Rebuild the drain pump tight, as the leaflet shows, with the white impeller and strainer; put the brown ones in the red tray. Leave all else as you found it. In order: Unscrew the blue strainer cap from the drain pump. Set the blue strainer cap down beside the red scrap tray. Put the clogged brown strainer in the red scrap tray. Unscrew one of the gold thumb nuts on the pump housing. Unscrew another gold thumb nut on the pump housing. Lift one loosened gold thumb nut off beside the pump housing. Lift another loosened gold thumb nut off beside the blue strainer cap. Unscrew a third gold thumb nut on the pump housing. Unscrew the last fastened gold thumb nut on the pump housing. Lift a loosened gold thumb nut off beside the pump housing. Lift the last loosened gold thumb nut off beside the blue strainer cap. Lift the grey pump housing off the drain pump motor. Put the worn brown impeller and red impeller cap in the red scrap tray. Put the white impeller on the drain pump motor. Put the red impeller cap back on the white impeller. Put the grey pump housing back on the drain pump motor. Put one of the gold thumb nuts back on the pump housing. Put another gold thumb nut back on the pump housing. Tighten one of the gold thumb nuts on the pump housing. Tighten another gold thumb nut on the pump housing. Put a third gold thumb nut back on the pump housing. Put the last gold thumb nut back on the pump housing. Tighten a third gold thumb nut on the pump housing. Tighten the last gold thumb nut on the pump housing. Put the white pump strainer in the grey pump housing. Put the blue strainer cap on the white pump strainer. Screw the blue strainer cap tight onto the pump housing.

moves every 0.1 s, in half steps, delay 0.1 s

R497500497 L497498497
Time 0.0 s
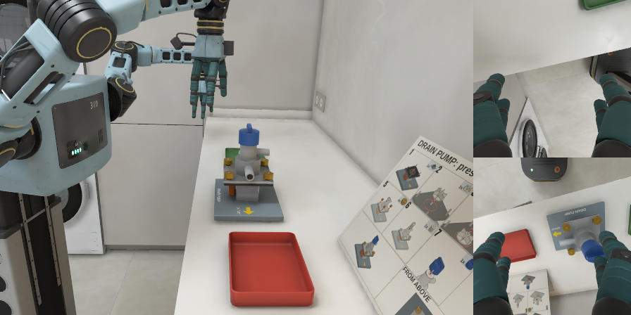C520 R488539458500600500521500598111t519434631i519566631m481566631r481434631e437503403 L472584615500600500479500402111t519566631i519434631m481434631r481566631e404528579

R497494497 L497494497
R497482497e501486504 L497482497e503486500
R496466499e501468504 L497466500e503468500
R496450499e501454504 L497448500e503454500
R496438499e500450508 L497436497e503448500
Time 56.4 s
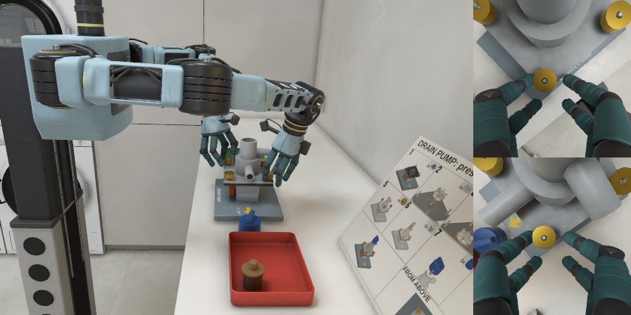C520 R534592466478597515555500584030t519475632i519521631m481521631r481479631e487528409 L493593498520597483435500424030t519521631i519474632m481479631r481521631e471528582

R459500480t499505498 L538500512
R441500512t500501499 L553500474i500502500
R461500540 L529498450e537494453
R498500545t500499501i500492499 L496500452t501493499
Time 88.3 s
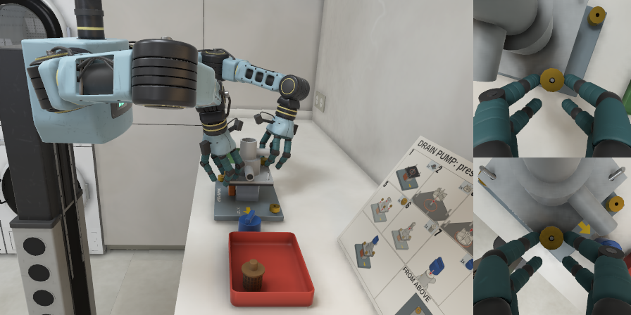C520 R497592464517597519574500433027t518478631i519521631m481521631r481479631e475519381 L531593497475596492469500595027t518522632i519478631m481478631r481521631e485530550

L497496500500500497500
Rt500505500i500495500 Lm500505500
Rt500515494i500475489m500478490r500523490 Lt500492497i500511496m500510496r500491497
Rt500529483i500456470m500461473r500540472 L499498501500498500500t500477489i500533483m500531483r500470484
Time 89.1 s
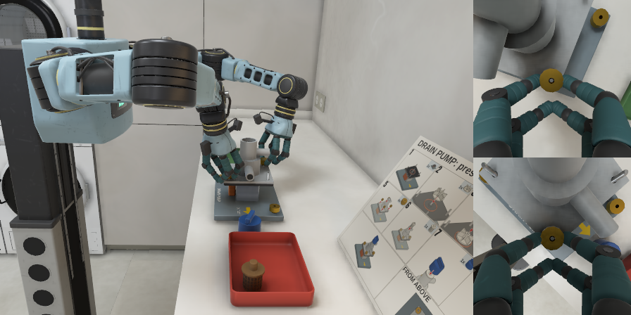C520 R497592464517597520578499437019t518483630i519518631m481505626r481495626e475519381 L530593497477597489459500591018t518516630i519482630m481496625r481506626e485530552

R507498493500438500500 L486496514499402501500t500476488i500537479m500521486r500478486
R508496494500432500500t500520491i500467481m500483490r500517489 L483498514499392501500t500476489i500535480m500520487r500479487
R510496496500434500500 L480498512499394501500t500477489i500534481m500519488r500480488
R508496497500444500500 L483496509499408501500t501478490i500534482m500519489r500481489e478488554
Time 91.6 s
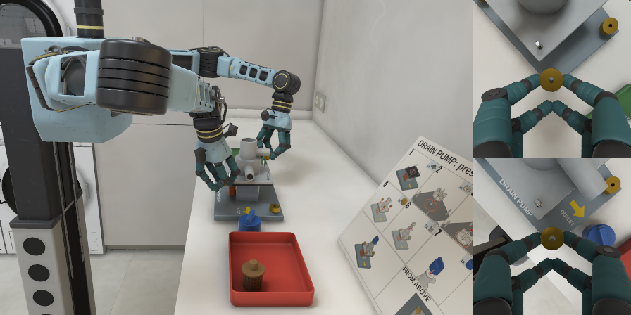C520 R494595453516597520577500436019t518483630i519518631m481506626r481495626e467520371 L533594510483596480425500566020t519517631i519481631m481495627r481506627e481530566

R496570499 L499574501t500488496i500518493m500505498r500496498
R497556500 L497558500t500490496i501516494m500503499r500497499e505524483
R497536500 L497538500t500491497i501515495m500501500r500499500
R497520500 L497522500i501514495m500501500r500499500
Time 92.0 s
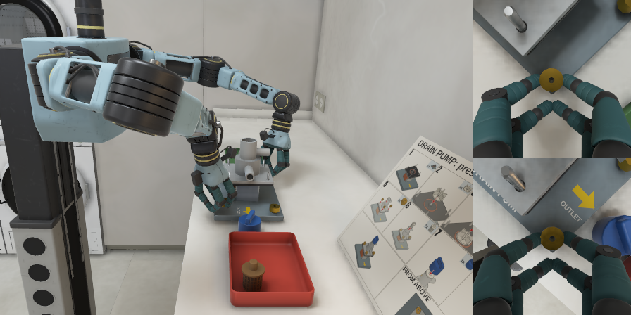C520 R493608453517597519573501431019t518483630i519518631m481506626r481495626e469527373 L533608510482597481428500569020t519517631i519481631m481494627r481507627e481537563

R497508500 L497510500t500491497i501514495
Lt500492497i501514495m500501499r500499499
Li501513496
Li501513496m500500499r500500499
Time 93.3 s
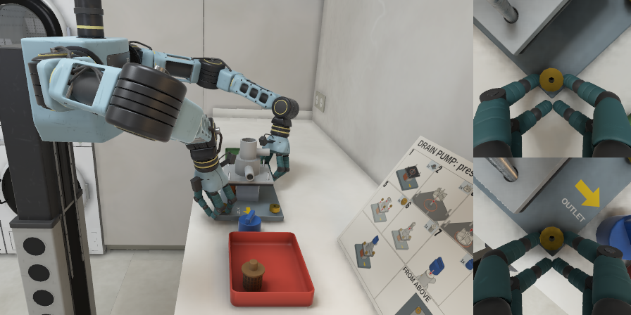C520 R493611453518597519573500432025t518480630i519521631m481508627r481492627e470528374 L533611510483597481428500569025t519520631i519478631m481492627r481510627e481538562

R499492499500498500500t500496501i500504500m500513504r500486504 L497492500t500512500i500490500m500479503r500520503
R500480497500494500500m500510503r500490503 L497478500t500506500m500485502r500514502
R505462486499478501500e484474485 L494454497500502500500m500492501r500508501
R516446469494454503500m500504501r500496501e476462479 L491426495501506499500
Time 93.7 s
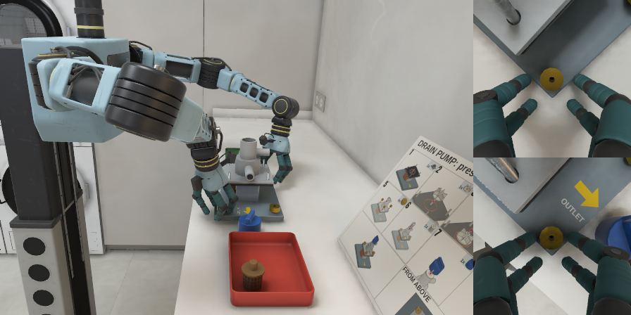C520 R494610453518597519574500433036t518473631i519526631m481522630r481478630e469527373 L533610510483597481428500569051t519534631i519467631m481471630r481530631e481537563

R527436449490424504500e467458474 L487402485503512497500
R538434434486398506500e470466477 L480384475507520496500
R547434428485380505500e480476486 L471374461507530493500m500499500r500501500
R550434428483370503500e493474499 L464372448508540491500
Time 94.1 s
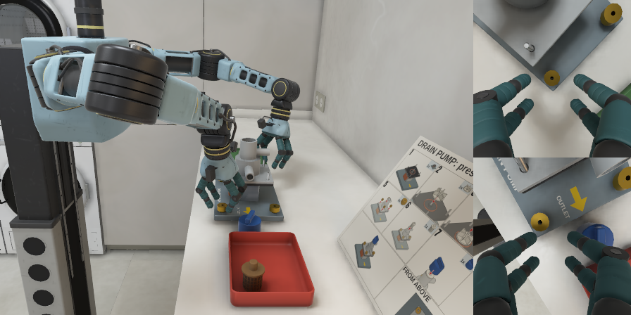C520 R498600445508598519594499466036t518474631i519526631m481525631r481475631e464521369 L531595508483597484432500573051t519534631i519466631m481467631r481533631e481530564

R550436431482368499500 L455382437508550489500
R545434436483368495500 L448394427510558484500
R543436441483370492500 L439416419508564483500
R539438446486376489500e500482503 L433444414508566480500e506458453
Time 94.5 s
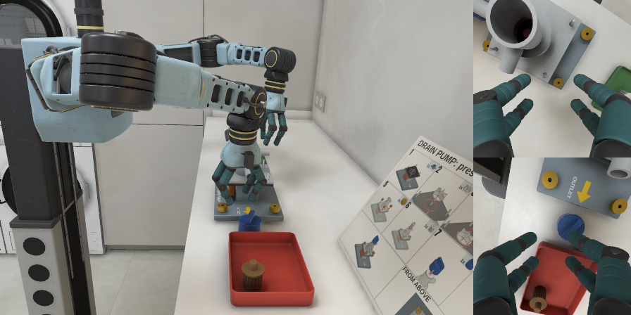C520 R507589432496599510590499544036t518474631i519526631m481525631r481474631e462517368 L525573498488599493455500589051t519534631i519466631m481467631r481534631e482519560

R532448453488392489500e496480501 L439474422504560482500
R522460466491418492500e496488499 L449494440503548486500
R514474480493446493500e497494500 L468502464500532492500
R507486493 L484502485
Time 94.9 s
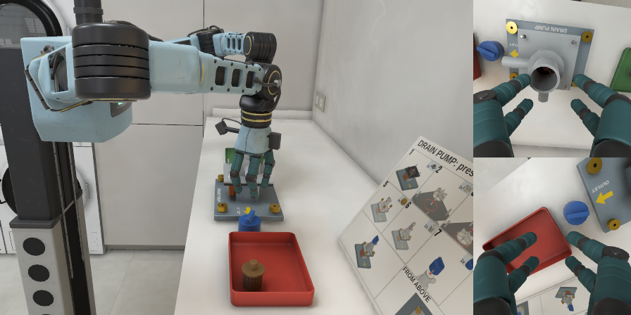C520 R513579423499600502543499590036t518474631i519526631m481525631r481474631e461515368 L515567484498600500491500600051t519534631i519466631m481467631r481534631e483514553

L494502497
hold
R497498503500500500500
hold
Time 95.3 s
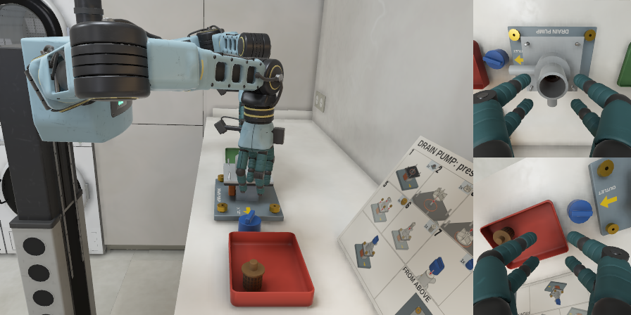C520 R514578422501600500532500595036t518474631i519526631m481525631r481474631e461514367 L513567481500600500498500600051t519534631i519466631m481467631r481534631e483514552

hold
L497508503
L497518503
L499530504
L499534504500500497500
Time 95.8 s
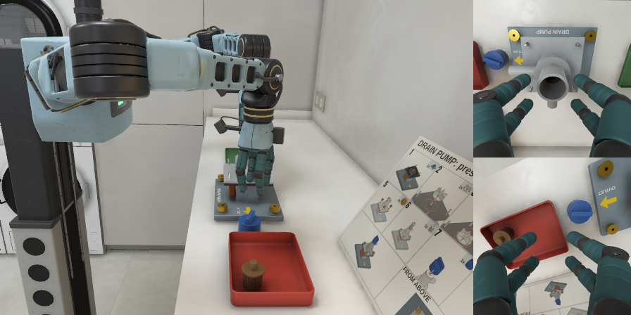C520 R514578422501600500532500595036t518474631i519526631m481525631r481474631e461514367 L513568481499600500497500600051t519534631i519466631m481467631r481534631e483515552

L497532503
L497526503
hold
L499506501
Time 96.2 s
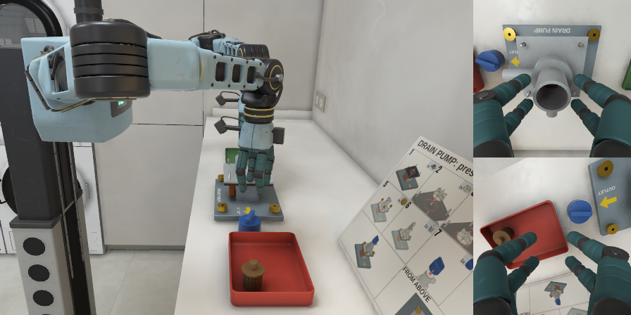C520 R514578422500600500532500595036t518474631i519526631m481525631r481474631e461514367 L513574482501600500497500600051t519534631i519466631m481467631r481534631e484517552

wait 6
L497498503
hold
hold
Lt500488500i500512500m500512500r500488500
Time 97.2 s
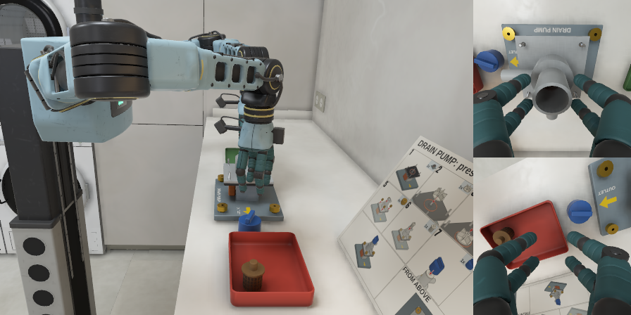C520 R514578422501600500532500595036t518474631i519526631m481525631r481474631e461514367 L513575482501600500497500600051t519534631i519466631m481467631r481534631e484518552

L499500504499498501500
Lt500487500i500512500m500512500r500488500
Lt500494498i500508498m500507498r500492498
L497498503500500500500t500481492i500529488m500527489r500473488
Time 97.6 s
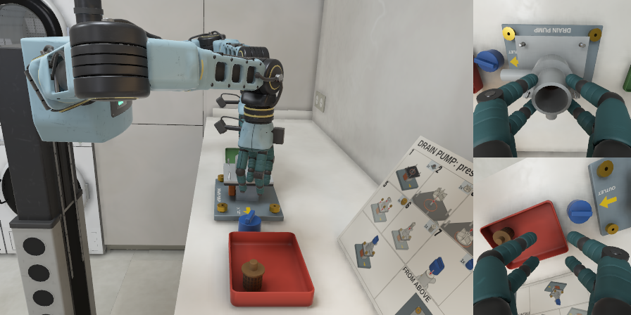C520 R514578422501600500532500595036t518474631i519526631m481525631r481474631e461514367 L513575482500600500497500600031t519523632i519476631m481476631r481523631e484518553

Lt500469483i500545471m500544473r500457473
Li500544472m500542474r500460475
Lt499472485
R496498501 Lt499469482i500547466m500543469r500458470
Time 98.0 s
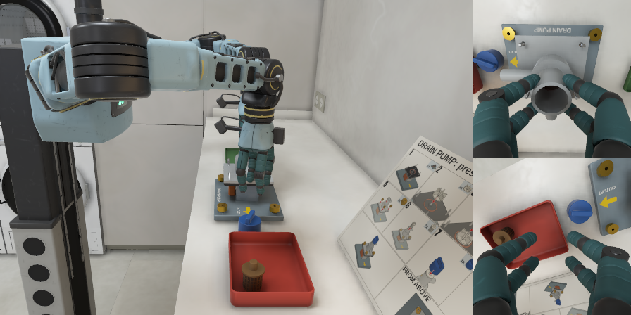C520 R514578422500600500532500595036t518474631i519526631m481525631r481474631e461514367 L514575482500600500497500600025t520520630i519478631m481481630r481518630e484518553

Lt499466480i500550461m500547464r500455465
Lt498463476i500553454m500549458r500452459
Li500552455
Lt498464477i500552456m500547460r500454461
Lt498465478i500551458m500546462r500455463
L494494503
L494490503t498465479i500551459m500546463r500456464
L494484503
L494476503
L494470503
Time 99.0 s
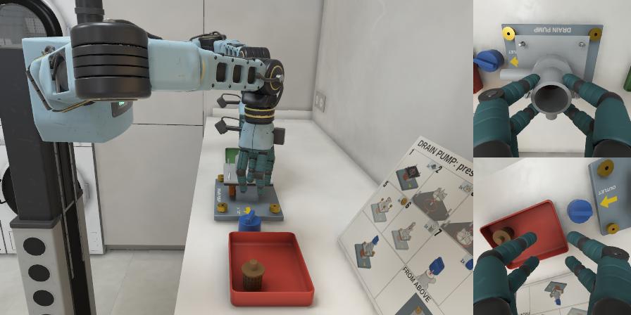C520 R514578422500600500532500595036t518474631i519526631m481525631r481474631e460514367 L514575482500600500497500600025t520519630i519478631m481482630r481516629e484518553

L496478501t498470483i500546467m501541471r501461472
L499482501t498472485i501544471m501538474r501464476
L499486501t498469482i501548465m501542469r501460471
Lt498464478i500551457m501546462r501456464
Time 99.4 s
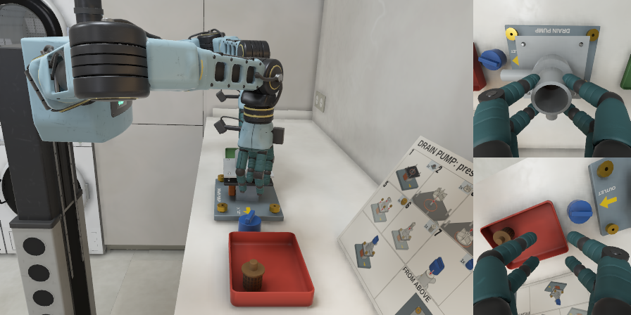C520 R514578422500600500532500595036t518474631i519526631m481525631r481474631e461514367 L513571482500600500497500600025t520520630i519478631m481482630r481517629e483516553

Lt498466480i501550461m501545465r501457467
Lt498471485i501545469m501540473r501463475
Lt498474488i501541475m501535478r501467480
Lt498471485i501545469m501540473r501462475
L497496503t498474487i501542473m501536478r501467480
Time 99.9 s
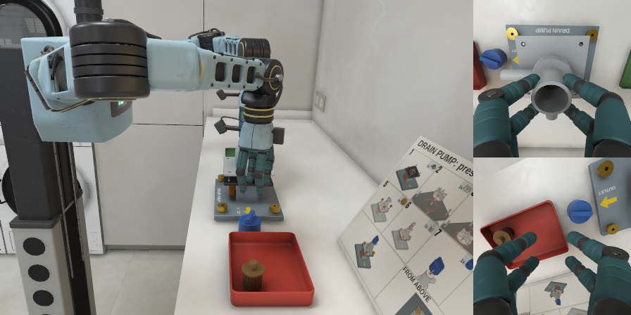C520 R514578422500600500532500595036t518474631i519526631m481525631r481474631e461514367 L514570482500600500497500600025t520520630i519478631m481482630r481517629e483516553

L497486503i501542473m501536478r501467480e499486496
L500474506i501542473m501536478r501467480e499484496
L516462515t498471486i501545470m501538475r501464477
L536458529i501545470m501538475r501464477
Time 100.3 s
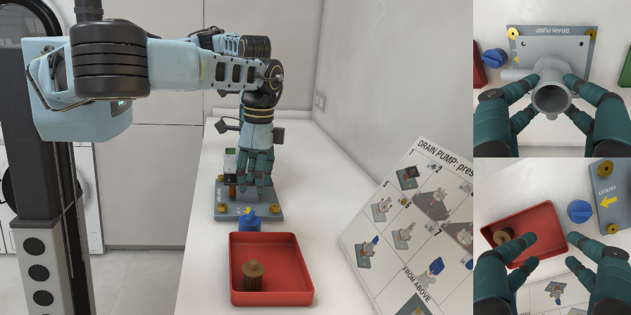C520 R514578422500600500532500595036t518474631i519526631m481525631r481474631e461514367 L514568482500600500497500600025t520520630i519478631m481482630r481517629e483514553

L565466548500500500500t498473487i501543472m501537477r501465479
L587482565t498470484i501547467m501541472r501461474
L603500577t498466481i501550461m501544466r501458468
L610516581t498464477i501552454m501547460r501455462e504518493
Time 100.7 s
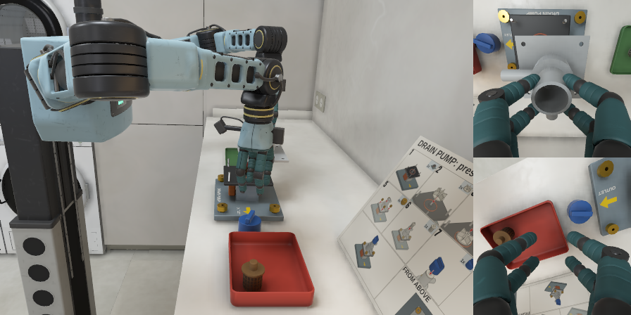C520 R514578422501600500532500595036t518474631i519526631m481525631r481474631e461514367 L526563490499600500497500600025t520520630i519478631m481482630r481517629e483513554

L605536579t498464478i501552456m501547461r501455463e508522483
L593558570i501551456m501546461r501455463e511530474
L577584558i501551456m501546461r501455463
L565604548i501551456m501546461r501455463
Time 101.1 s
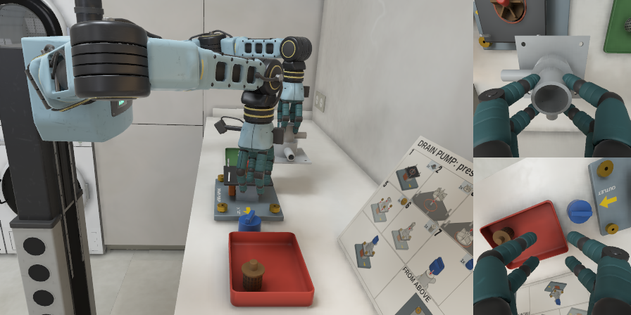C520 R514578422501600500532500595036t518474631i519526631m481525631r481474631e461514367 L544570504499600499497501600025t520520630i519478631m481482630r481516629e484517552

L547612537i501551457m501546462r501456464
L534608528i501551456m501546461r501456464
L519590518i501551456m501546461r501456464
L509568511i501551456m501546461r501456464
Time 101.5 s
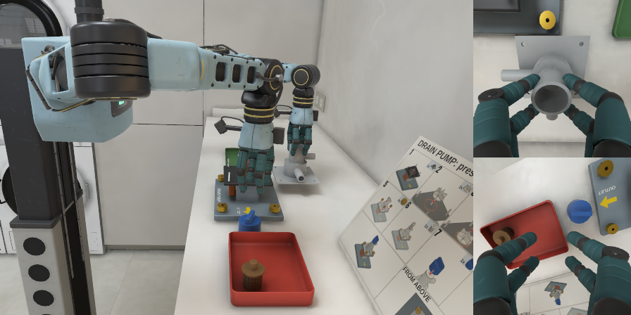C520 R514578422501600500532500595036t518474631i519526631m481525631r481474631e461514367 L553589510499600500497500600025t520520630i519478631m481482630r481516629e486527547

L501544504i501551456m501546462r501456464
L499524501i501551456m501546462r501456464
Li501551456m501546462r501456464
Li501551456m501546462r501456464
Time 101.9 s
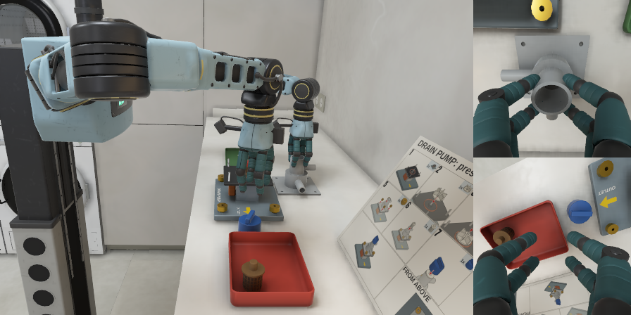C520 R514578422501600500532500595036t518474631i519526631m481525631r481474631e460514367 L555597511500600500497500600025t520520630i519478630m481483630r481516629e486532544

Li501551456m501546462r501455464
Li501551455m501546461r501455463
Li501551455m501546461r502455463
Rm500501500 Li501551455m501546461r502455463
Rt501494501i500506501m500506501r500494501 L496500501i501551456m502546462r502455464
Rt501481503i500519503m500519503r500481503 Li501551456m502546462r502455464
Rt500469502i500532502m500532502r500468502 Li501551455m502546461r502455463
Rt500467499i500534499m500534499r500466499 Li501551455m502546461r502455463
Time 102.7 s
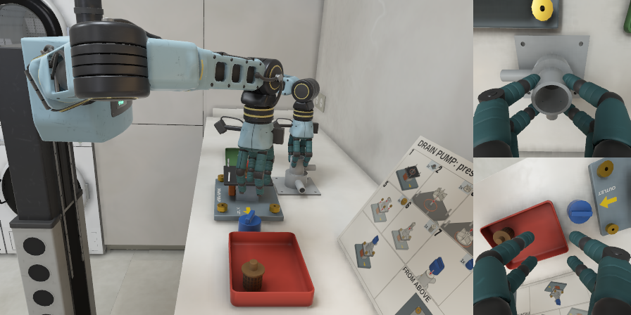C520 R514578422501600500532500595048t519467633i519532633m481531632r481469633e461514367 L554597511500600500497500600025t520520630i519478630m481483629r481516629e486533544

Rt500478497m500525497r500475497 Li501551455m502546461r502455463
Ri500513497 Li502551455m502546461r502455463
Li502551455m502546461r502455463
Li502551455m502546461r502455463
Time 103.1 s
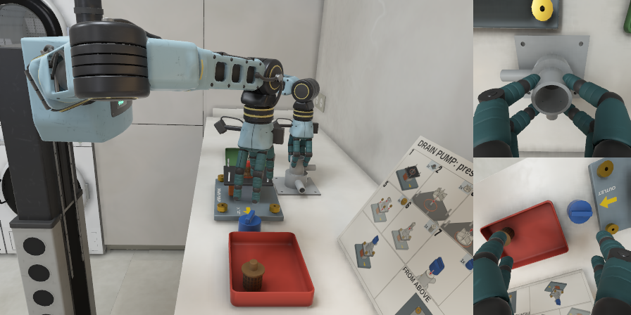C520 R514578422501600500532500595111t519435632i519564632m481564632r481436632e461514367 L554597511500600500497500600025t520520630i519478630m481483629r481516629e486533544

R499500504t500505499i500495499m500495499r500505499 L496502501t499472486i502544470m502539474r502463476
R499502518t500512500i500489500m500489500r500512500 Lt499490496i501518493m501515494r501486494
R501504540500504500500i500489500m500488500 Lt500501500i500499500m500499500r500501500
R503510575499506501500t500511500i500489500m500489500r500511500 Lt499503500i500497500m500497500r500503500
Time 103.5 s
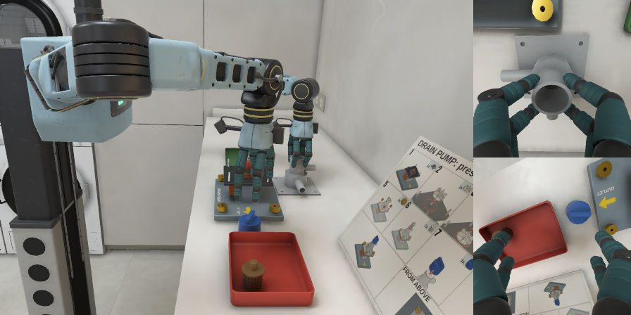C520 R514578424501600500532500595099t519443631i519559632m481558631r481442632e461514368 L554597510500600500497500600027t520521630i519478631m481482630r481518630e486533544

R506514609499510501500t500511500i500490500m500489500r500510500 Lt499504500i500495500m500495500r500504500
R507518634500510500500t500511497i500490499m500489497r500510499e575490586 Lt499512501i500489500m500486501r500515501
R507520646501512499500t500511490i500490494m500489492r500510494e575490603 L497498503t499514501i500488500m500483501r500517501
R506522647501512499500t500515484i500489488m500486486r500511488 L497488503t499509501i500492500m500488501r500512501
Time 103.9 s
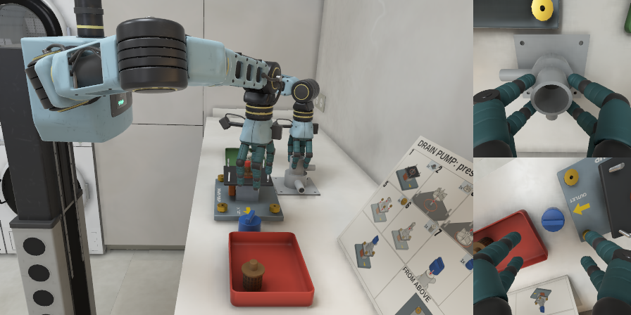C520 R516581442500600499537501593074t519456630i519547631m481545630r481454631e471513378 L555597511500600500497500600043t520529630i519470631m481473630r481526630e486533544

R506522647501512499500t500514484i500484482m500485483r500516482 L496478501t499502500i500498500m500496500r500505500
R504524640501512499500t500511488i500486485m500487486r500514485 L494468500
R504524629501512499500t500509492i500489488m500491490r500511488 L494460500m500501500
R503522600t500508496i500491493m500492494r500509493e526516589 L496460501
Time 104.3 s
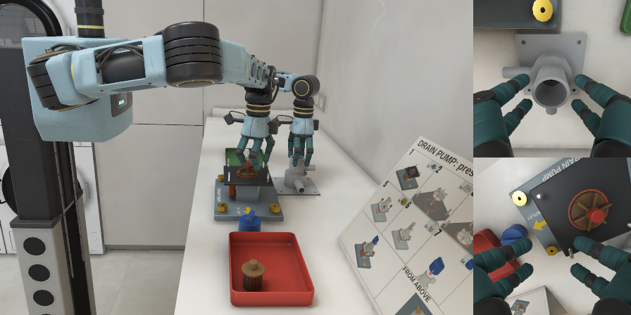C520 R517585468500600498544502590041t519473612i519530615m481529613r481470615e483513399 L554594511500600500497500600053t519535631i519465631m481466631r481534631e486531545

R501518568504506499500t500502498i500492496m500493497r500508496e515512562 L496468501
R499510535t500503499i500498498m500497498r500502498 L496480499
Ri500497499m500497499r500504499
R497502503501500499500i500497498m500497498r500503498
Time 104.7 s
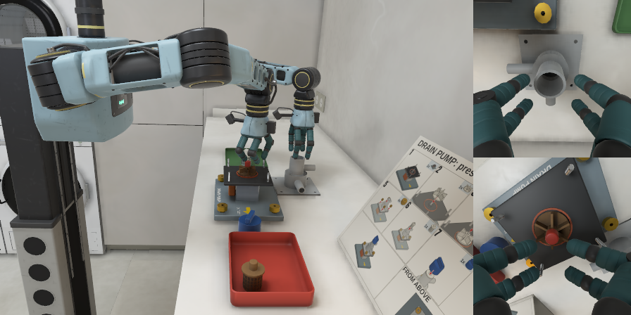C520 R517588479500600500547501588028t519478609i519523609m481522609r481477609e486515411 L554589511500600500497500600053t518534631i519465631m481466631r481535631e486529546

Rt500506497i500490495m500491495r500510495 L496498499
Rt500502499i500496498m500496498r500504498 L496498501
Rt500500501i500501501m500501501r500499501
hold
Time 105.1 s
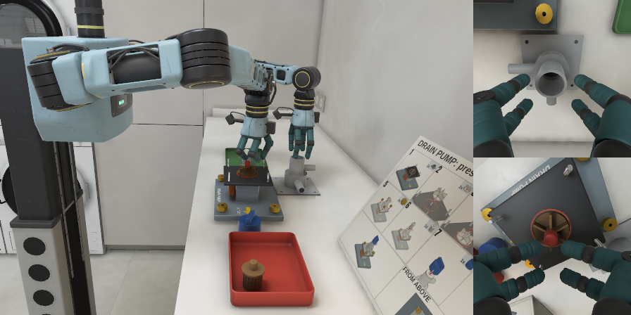C520 R517589480500600500547500588018t519482607i519517607m481516606r481484606e486516412 L554589511500600500497500600053t518534631i519465631m481466631r481535631e486529545

R497504497t500498501i500503502
R497512497
R497524497m500501501
R497530497
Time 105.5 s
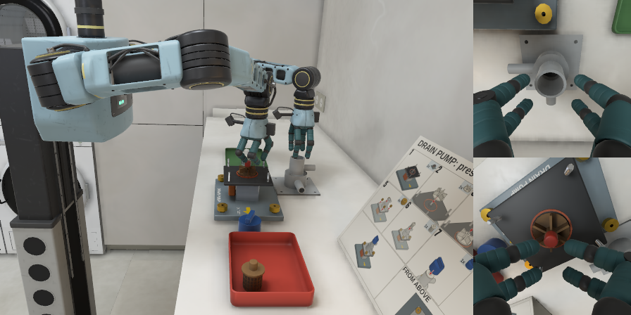C520 R517591479500600500547500588024t519480609i519520609m481520609r481480609e487517412 L554589511500600500497500600053t518534631i519465631m481466631r481535631e486529546

R497528497
R499522499
hold
hold
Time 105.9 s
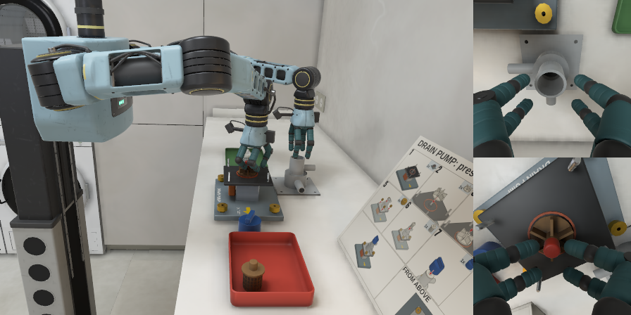C520 R517595479500600500547500588024t519480609i519520609m481520609r481480609e487519412 L554589511500600500497500600053t518534631i519465631m481466631r481535631e486529546

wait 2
R496500499500502500500t500505500i500495500m500495500r500505500
hold
Rt500505500m500495500
Rt500505500i500495500m500495500r500505500
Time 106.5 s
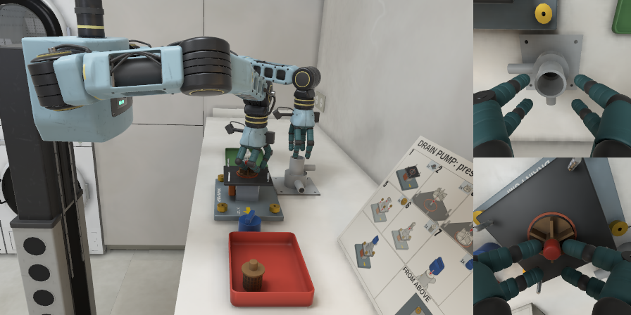C520 R517595479500600500548500588017t519483609i519517609m481517609r481483609e487519412 L554589511500600500497500600053t518534631i519465631m481466631r481535631e486529546

Rt500505500i500495500m500495500r500505500
Rt500500501i500500501m500495500
Rt500499500i500501500m500495500r500505501
Rm500495500r500505500
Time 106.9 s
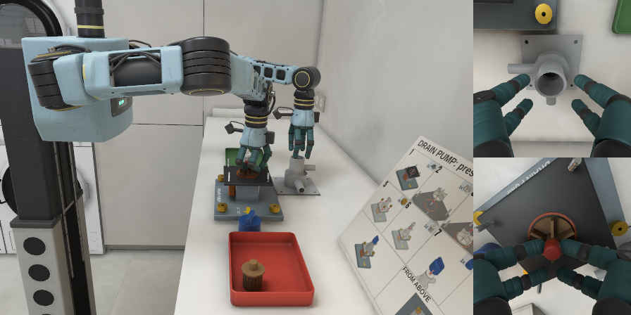C520 R517595479500600500548500588012t519486610i519515610m481512609r481488609e487519412 L554589511500600500497500600053t518534631i519465631m481466631r481535631e486529546

Rm500495500r500505500
Rm500495500r500505500
Rt500509494i500487491m500490491r500510491
Rt500516486i500477478m500481478r500519478
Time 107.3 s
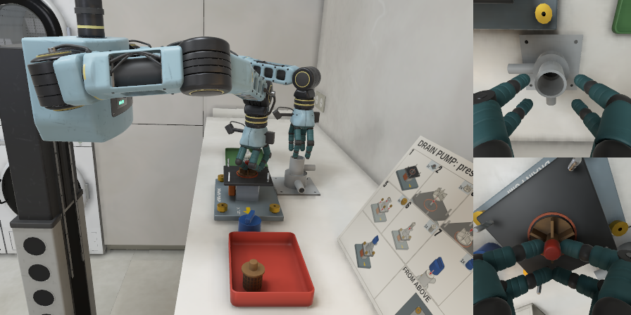C520 R517595479500600500548500588013t519486609i519515609m481506610r481494609e487519412 L554589511500600500497500600053t518534631i519465631m481466631r481535631e486529546

Rt500520479i500473468m500477467r500523467
Rt500519480m500478471r500522471
Rt500520480r500522473
Rm500478473
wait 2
R497496500
R497492500
R497490500
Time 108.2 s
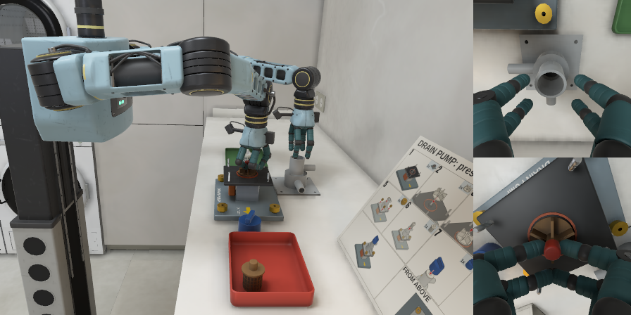C520 R517595479500600500548500588011t519487608i519514609m481504606r481496606e487519412 L554589511500600500497500600053t518534631i519465631m481466631r481535631e486529546

R497488500
R497486500
R497484500
R496486499
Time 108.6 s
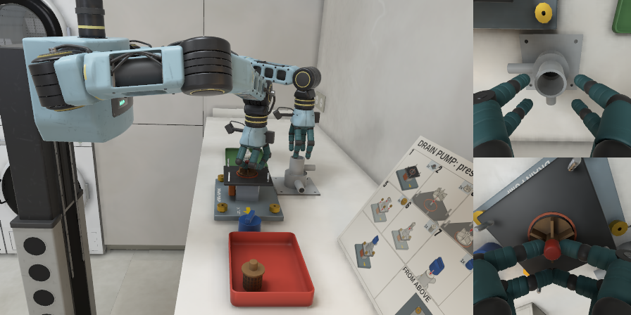C520 R517594479500600500548500588011t519487609i519514609m481504606r481496606e487518412 L555589511500600500497500600053t518534631i519465631m481466631r481535631e486528546

R499492499
R499492499
hold
R497494500
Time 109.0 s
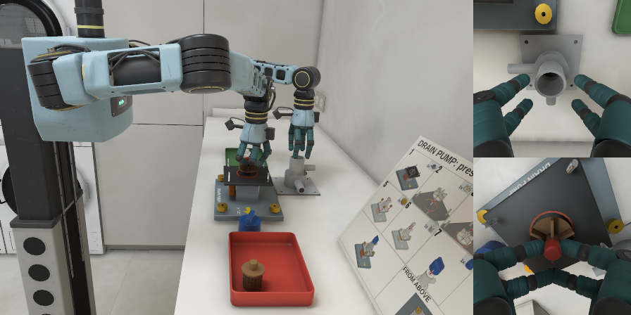C520 R517592479500600500548500588011t519487609i519514609m481504606r481496606e487518411 L554589511500600500497500600053t518534631i519465631m481466631r481535631e486529546

Ri500473466
hold
hold
R499492499e501502504 L489498514500496500500t500494500i500506500m500506500r500494500e499492513
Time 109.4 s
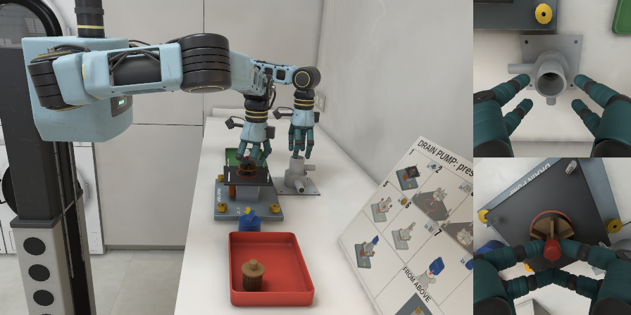C520 R517592479500600500548500588011t519487609i519514609m481504606r481496606e487517411 L554589511500600500497500600053t518534631i519465631m481466631r481535631e486529546

R497482497e499490501 L479496533503492500500t500496500i500502500m500502500r500498500
R497466497e497482500 L464496563501488499500t500488498i500519496m500519496r500481496
R497454494500498500500 L454500589500482500500t500496500i500504500m500504500r500496500
R501452476500494500500 L444510610499478501500t500496501i500504501m500504501r500496501
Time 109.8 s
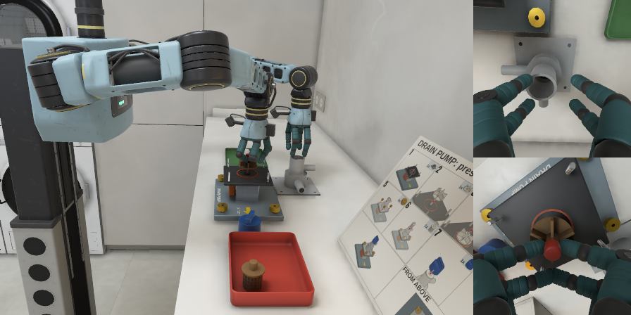C520 R517589479500600500548500588011t519487609i519514609m481504606r481496606e486516411 L552588516500600501493499600041t518529630i519471630m481471630r481529630e484526553

R503462450500490500500 L439520619499474501500t500498501i500501502m500500502r500499502
R508486416500484500500 L436530621501474501500t500483495i500526491m500526491r500474491
R509510390500478500500e477506417 L434538623501472501500t500498500i500502500m500502500r500498500e437508600
R512532372500474500500e471514411 L434540623501472501500i500497501r500503501e434508592
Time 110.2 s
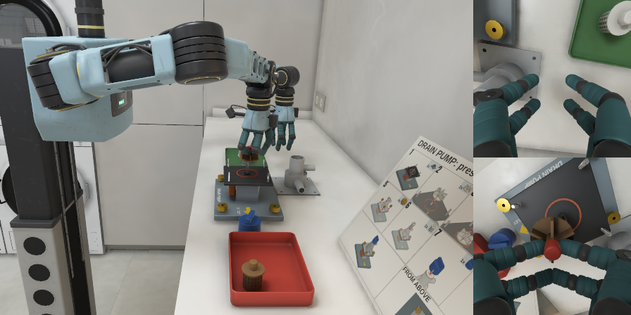C520 R518583472500600500543500590011t519487609i519514609m481504606r481496606e484513404 L542591536501600500479500598024t518521630i519480630m481481630r481520630e476527575

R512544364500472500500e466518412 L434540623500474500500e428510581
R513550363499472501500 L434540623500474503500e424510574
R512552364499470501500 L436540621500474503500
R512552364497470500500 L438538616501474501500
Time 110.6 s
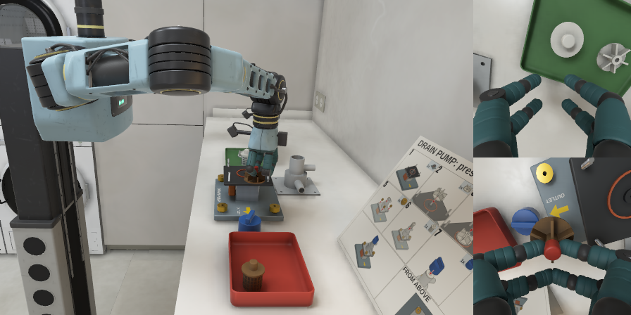C520 R521589449500600501528499596011t519487609i519514609m481504606r481496606e478516387 L531599558501600500463500593027t518522631i519478631m481479631r481521631e462528590

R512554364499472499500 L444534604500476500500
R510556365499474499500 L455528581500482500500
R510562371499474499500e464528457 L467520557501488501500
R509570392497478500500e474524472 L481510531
